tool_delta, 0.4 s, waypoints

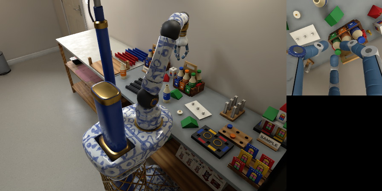R 217 624 1237, -1 100 0, 41 0 91, 26, tips 0 -21 147, 18 10 146, -18 11 147. Base. Camera 947, -2 60 80, 100 4 0

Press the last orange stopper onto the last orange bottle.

R499501501500500500499i500500500m500500500 B526500501
